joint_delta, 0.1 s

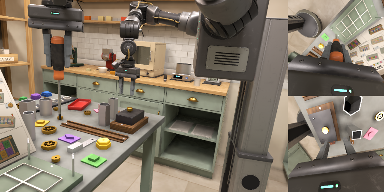R joints 101 12 -116 117 -64 0 -66, 427 -104 152, 0 0 -100, 98 -21 0, 46. L joints 134 51 -129 113 -78 23 77, 460 400 329, 0 0 -100, 93 37 0, 29. Torso joints 873. Base. Camera 161 867 388, 18 -95 -24, -98 -20 7

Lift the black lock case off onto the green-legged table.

R468450503504499468553500 L500498501500500501502471 B500500500
